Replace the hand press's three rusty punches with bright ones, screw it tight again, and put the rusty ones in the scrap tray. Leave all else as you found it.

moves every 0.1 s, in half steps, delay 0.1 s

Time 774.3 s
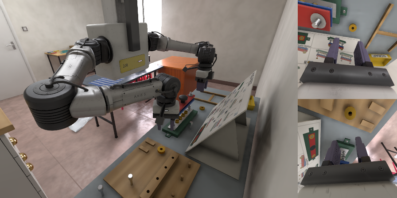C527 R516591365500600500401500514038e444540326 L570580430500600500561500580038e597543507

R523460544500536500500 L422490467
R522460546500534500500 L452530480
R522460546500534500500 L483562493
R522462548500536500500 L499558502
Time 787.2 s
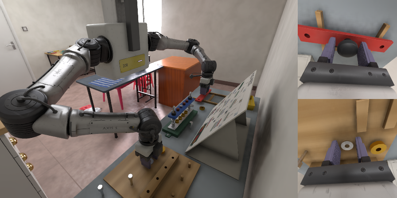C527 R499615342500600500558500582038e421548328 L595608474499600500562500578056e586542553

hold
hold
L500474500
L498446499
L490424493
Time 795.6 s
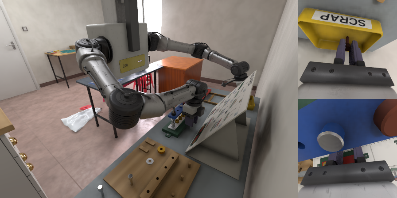C527 R550608389500600500574500567026e482557345 L650607451529594482552501586013e594546528

hold
R500500500500500500474 L500500500500502500510
hold
hold
hold
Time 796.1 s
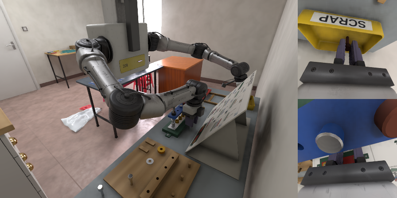C527 R550608389500600500574500567026e481557345 L650607451529594482552500585013e594547527

hold
hold
hold
hold
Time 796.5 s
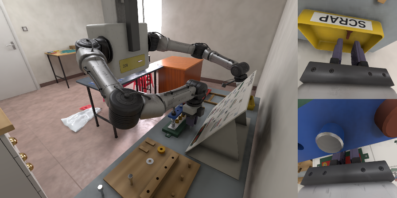C527 R550608389500600500574500567014e481557345 L650607451529594482552500585023e594547527

R500474500
R500446500500498500500
R491422504498492499500e504456487
R476410510500488500500e495450480
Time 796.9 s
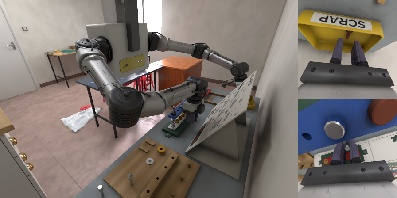C527 R550603389500600500574500568014e482554344 L650607451529594482552500585023e594547527

R463408514500486500500
R451416517499486502500
R444428521499486502500
R442446521502486501500
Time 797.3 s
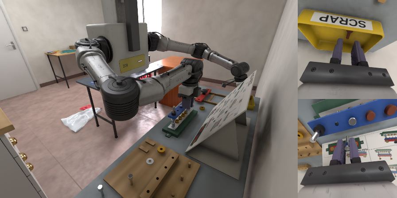C527 R542584392500600499566500575014e480544340 L650607451529594482552501585023e594547527

R460488516502490501500
R481524507
R495528503
hold
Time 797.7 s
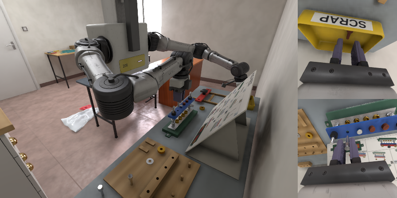C527 R534580395500600500561500579014e477543338 L650607451529594482552501585023e594547527

hold
hold
hold
hold
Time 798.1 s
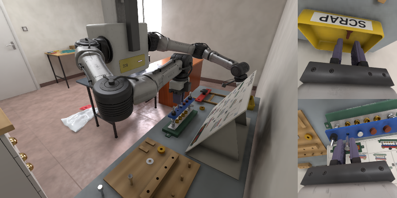C527 R533581396500600500561500579014e477544338 L650607451529594482552500585023e594547527

R502500501
hold
R502500501
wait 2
R500508500499498502500
R500518500
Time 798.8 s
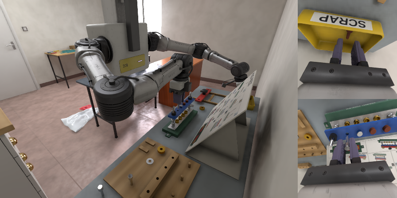C527 R534581396500600500561500579014e477544338 L650607451529594482552500585023e594547527

R499520502499500502500
R500514500
R500508500
hold
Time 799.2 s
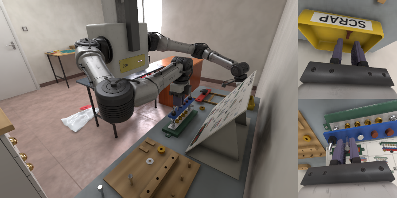C527 R534585396499600500561501580014e477546338 L650607451529594482552500585023e594547527

hold
hold
R500516500
R498530499
R498536499
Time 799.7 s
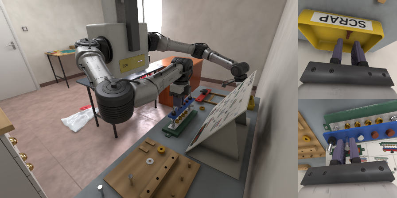C527 R534586396499600500561501580014e477547338 L650607451529594482552501585023e594547527

R500530500500500500510
R500518500500500500509
hold
hold
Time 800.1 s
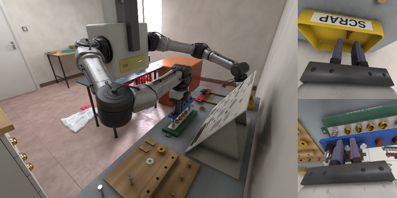C527 R534593396499600500561501579020e476550339 L650607451529594482552500585023e594547527

hold
hold
R500474500 L496472499502500501500
R499446498e506464493 L490442497503500503500
R494426484 L476420489503502505500e506462508
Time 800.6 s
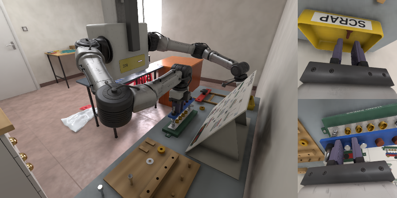C527 R533591396498600500561501580023e476549339 L649605451529594482552500585023e594546528

R482422468500500500504 L456418481502502507500e507460506
R464444446500500500500 L429432471504502507500
R450476427 L411456464506502508500
R443504417 L402474459506502508500
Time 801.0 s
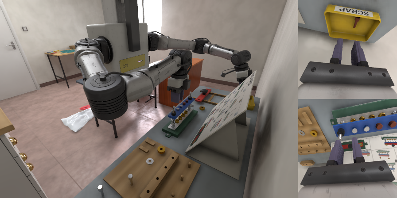C527 R530576389499600500561501580026e471540334 L640589447525596484553500584023e596538529

R445518417 L398486458504504507500
R447524418500500500500 L400492458504504509500
R447524418 L400494458504502509500e506498466
R445524417 L396494457506502508500
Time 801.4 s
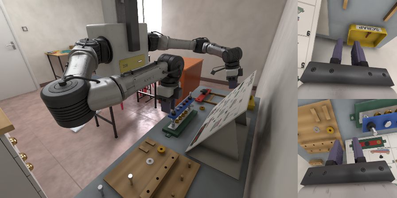C527 R516579369499600500561501580027e444540326 L616584438518598487556500583023e597538523

R445522417 L396492457506502508500
R447522418 L398492458504502507500
R447522418 L400492458504504507500
R447522418e420486504 L400492458506504508500
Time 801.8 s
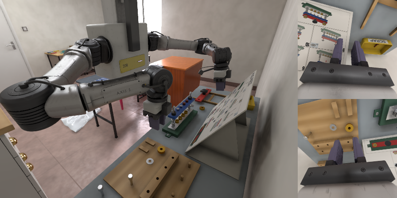C527 R505583353499600500561501580027e429540325 L596583430514599490556500583023e597538516

R447522418e423486507 L400492458506502508500
R447522418e431486509 L402492459504502507500
R446526420501500498500 L400492458504502507500e493500425
R451536425 L400490458504502507500e488500419
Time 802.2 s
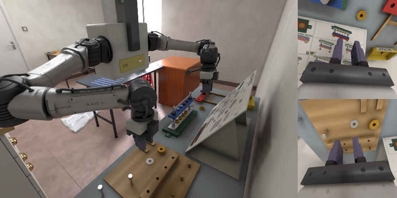C527 R492589333499600500560500580027e409536328 L571581420508600494558500581023e596539497

R456546435 L400492458504504507500e483502416
R474550459 L403504461504504507500
R489544482 L412516466506502508500
R499526496 L442532477505502506500
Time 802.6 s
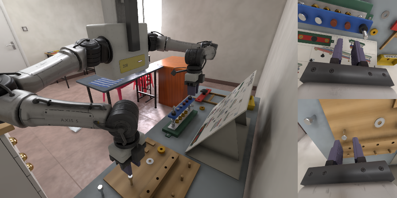C527 R485597322500600500560500580027e404537329 L552580412503600497560500580023e593540483

L472542488503502503500
R501500502 L492530498
L499510502499500502500
L502500501
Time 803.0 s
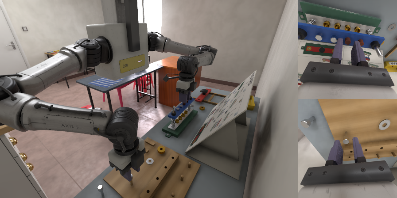C527 R484601321500600500560500580027e405538329 L544587409500600500561500579023e590545476

hold
hold
hold
R499514496 L500512500
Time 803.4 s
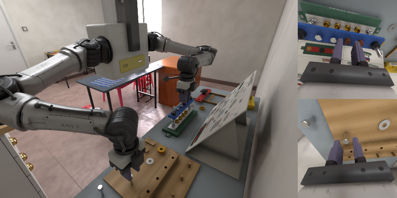C527 R484601321500600500561500580027e404538329 L544587409500600500561500579023e590545477

R498528493 L500524500
R497528495 L500528500
R498520499 L500524500
R500512500
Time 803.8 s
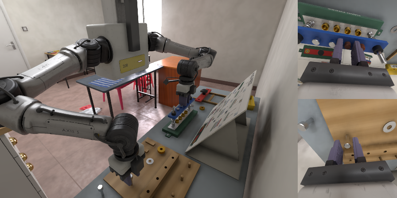C527 R484605320500600500561500580027e405539329 L544592409500600500561500579023e590548477

R500504500
L500500500
R500498500500500500474 L500500500500500500477
hold
R500500500
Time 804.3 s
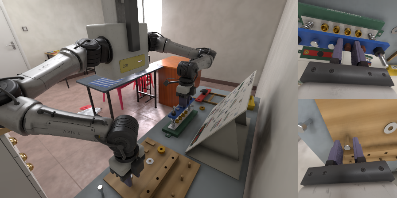C527 R484606320500600500561500580027e405540329 L544593409500600500561500579023e589549477

hold
hold
hold
hold
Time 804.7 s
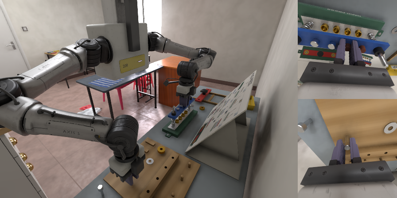C527 R484606320500600500561500580014e405540329 L544593409500600500561500579013e589548477

hold
hold
hold
R500472500 L500474500
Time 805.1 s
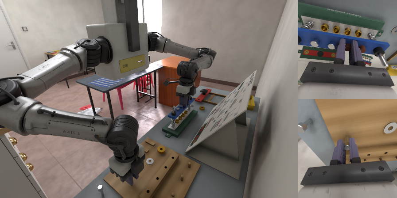C527 R484606320500600500561500580013e405540329 L544593409500600500561500579013e589548477

R500446506 L500448500
R507438540 L501426498499500498500
R515446577 L508420502499498498500
R519460599 L537438523497498495500e520456533
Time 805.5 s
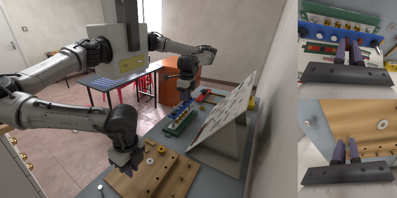C527 R484597324500600500561500580014e404538329 L544583409501600499561500579013e590543476

R519474606 L570466545496498493500
R519480607 L586490556496498493500
R519480607 L586506554496496493500
R522478604e562506489 L587514550494496492500
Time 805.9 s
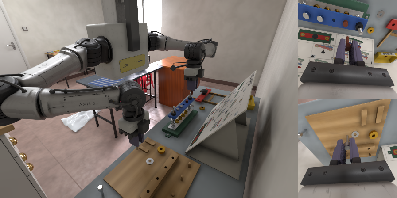C527 R488590346500600500561500580014e409538328 L557574417505600496559500580013e595537489

R529478600 L590514547494498492500
R541476597 L593512546496498493500
R547478595 L594510542496498493500
R555478589 L595510538494498492500e499492568
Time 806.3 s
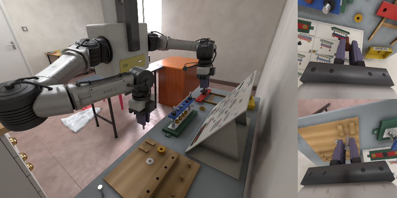C527 R495585368500600500561500580014e425540326 L576577427510599492558500582013e598537508

R563476583 L596512536494496492500
R574476576500500500500 L597510532496496493500
R579476571 L598510528496498493500
R586476562 L600510523494498492500
